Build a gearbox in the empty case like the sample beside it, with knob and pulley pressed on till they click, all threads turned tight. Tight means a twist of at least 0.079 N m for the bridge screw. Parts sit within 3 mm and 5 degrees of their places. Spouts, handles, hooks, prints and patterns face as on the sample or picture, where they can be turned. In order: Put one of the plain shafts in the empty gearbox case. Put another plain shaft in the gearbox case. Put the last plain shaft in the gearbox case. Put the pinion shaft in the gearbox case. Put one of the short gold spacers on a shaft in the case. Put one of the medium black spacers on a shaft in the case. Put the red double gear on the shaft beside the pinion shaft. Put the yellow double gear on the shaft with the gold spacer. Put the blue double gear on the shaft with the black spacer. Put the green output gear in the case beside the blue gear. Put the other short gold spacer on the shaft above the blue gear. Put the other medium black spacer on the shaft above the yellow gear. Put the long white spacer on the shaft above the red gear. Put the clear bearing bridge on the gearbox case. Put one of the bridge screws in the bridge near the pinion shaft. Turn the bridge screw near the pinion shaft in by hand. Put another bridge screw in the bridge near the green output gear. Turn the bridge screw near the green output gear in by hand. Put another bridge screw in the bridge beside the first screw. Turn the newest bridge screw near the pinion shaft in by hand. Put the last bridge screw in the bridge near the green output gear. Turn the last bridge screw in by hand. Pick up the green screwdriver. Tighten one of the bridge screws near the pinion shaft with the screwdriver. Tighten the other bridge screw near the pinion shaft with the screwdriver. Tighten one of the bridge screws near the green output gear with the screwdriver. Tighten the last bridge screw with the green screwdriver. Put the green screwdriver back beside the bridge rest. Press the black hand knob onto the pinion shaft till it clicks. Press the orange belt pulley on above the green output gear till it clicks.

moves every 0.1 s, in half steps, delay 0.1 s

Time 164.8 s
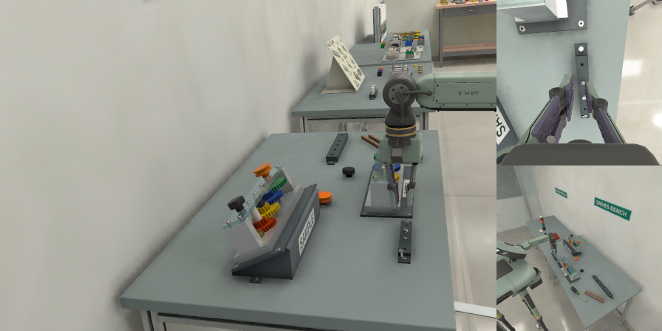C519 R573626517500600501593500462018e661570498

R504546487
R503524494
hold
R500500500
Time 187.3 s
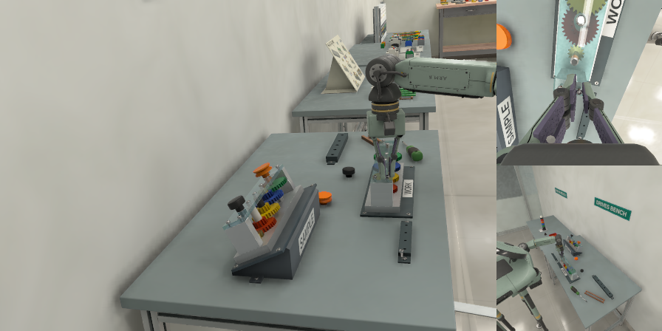C519 R572618548500600500599500487009e649568502

R500500498500510500500
R502500498500536500500
R502500498500566500500
R505500497500592500500
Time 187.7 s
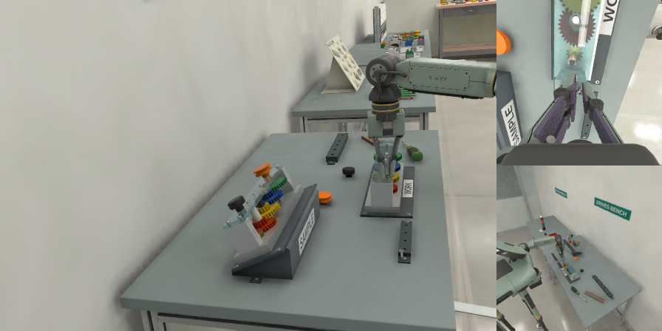C519 R573618548500600500597500475008e649569502

R505500497500606500500e488544488
R503500494500610498500e491530492
R501500494500612498500e501510496
R501500494500612500500e500508498
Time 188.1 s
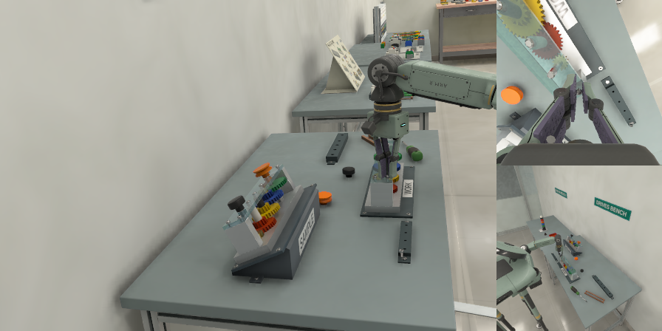C519 R574618548500600500553500415008e648576499

R499500494500614500500e504498499
R497500493500612500500e500500500
R497500493500612500500e504494501
R495500495500612500500
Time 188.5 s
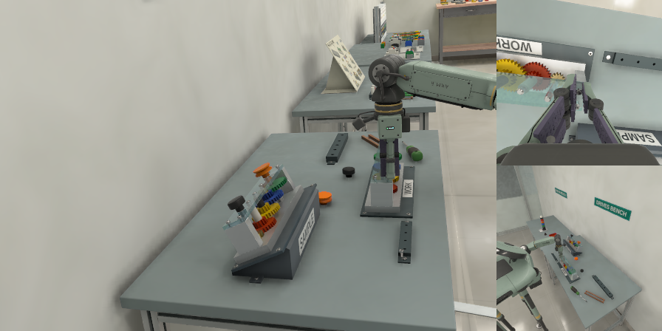C519 R574618546500600500472500404008e648577499

R495500495500614500500e500496502
R494500497500614500500e498498502
R494500499500612500500e499488504
R492500499500614500500
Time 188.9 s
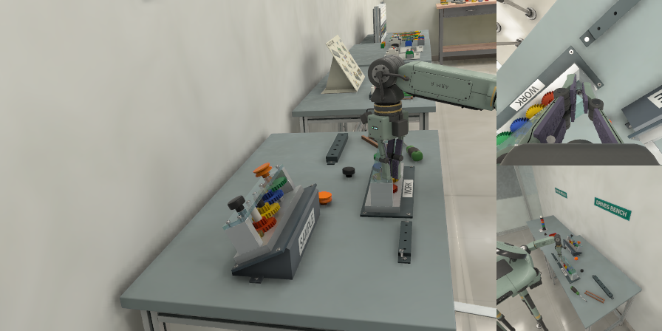C519 R573618545500600500410500457008e648577499

R494500501500612500500e493498503
R493500503500614500500e495496503
R493500503500616500500e493498503
R495500505500612500500e493498503
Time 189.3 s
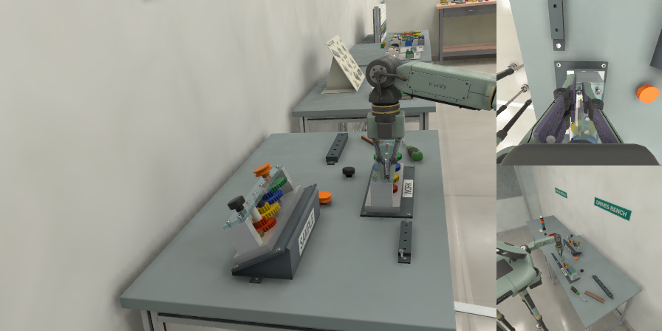C519 R572618545500600500408500540008e647576500

R497500506500612500500e491504503
R497500506500614500500e495496503
R499500506500606500500e495498503
R499500506500588500500
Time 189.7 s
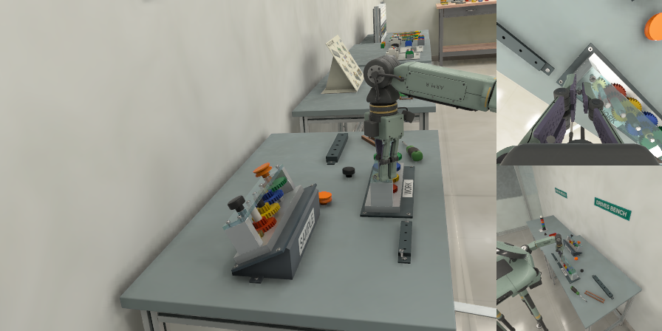C519 R571618546500600500469500595008e646577500

R499500504500564498500
R500500502500532500500
hold
hold
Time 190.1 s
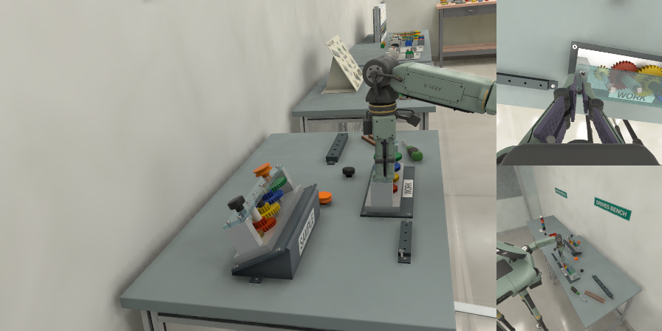C519 R571618547500600500517500599008e644579500

R500500500500500500510
R500500500500500500506
hold
hold
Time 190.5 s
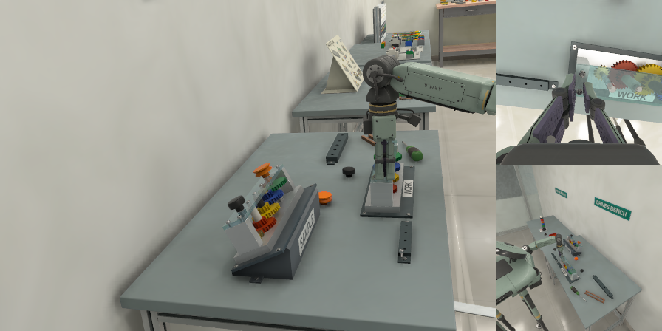C519 R571618547500600500517500599014e644579500

hold
hold
R500484500500496500504
R501468496500486500500
R500466490500460500500
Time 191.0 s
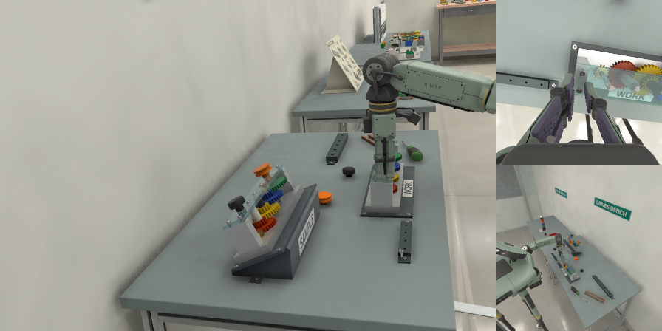C519 R571616547500600500514500599018e644578500

R497474481500432500500
R496484475500414500500
R496492473500410500500e521464506
R499496469500408500500
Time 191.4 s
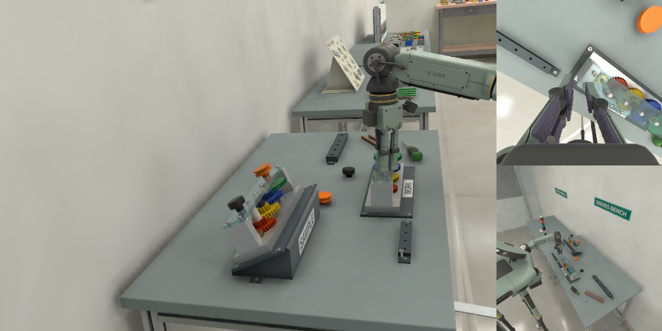C519 R570611543500600500463500593018e647572501

R497498467500408500500
R496500465500410500500
R496500463500410500500e514490500
R496500463500408500500e509504495
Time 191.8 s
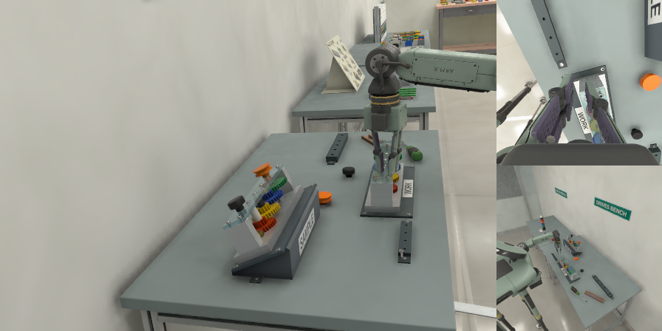C519 R569610535500600500413500549018e651566502

R496500463500408500500
R496500465498408500500e507502497
R498500465498406500500e507506495
R496502465500408500500
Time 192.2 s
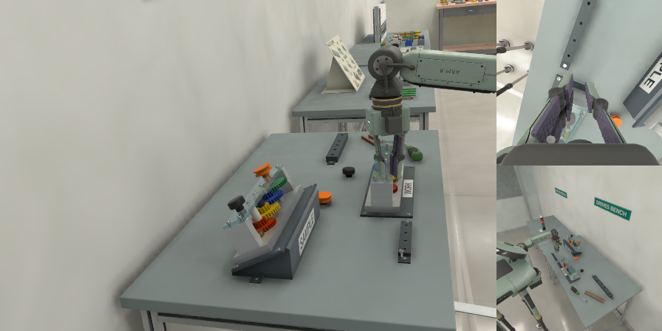C519 R569610528500600500402500481018e653566502

R496500463500408500500e508496499
R498500465498408500500e505506497
R498502465498408500500
R496504467500410502500e503506496
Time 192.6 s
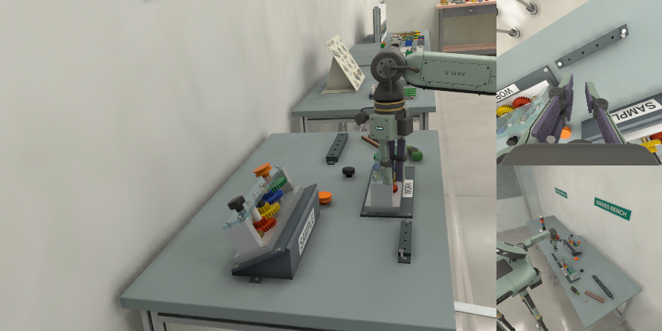C519 R568611520501600500436501423018e654566501

R497502467500408502500e503510494
R497506467500408500500e504500499
R497508467498408500500
R497508471498408500500e500502498
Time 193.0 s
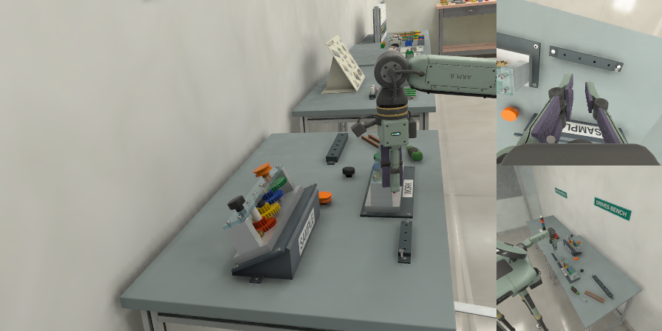C519 R567612512500600500500500400018e655567501

R496508473500408500500e499514494
R496512473500410500500
R498514473500410500500
R498514475498412502500e502498500
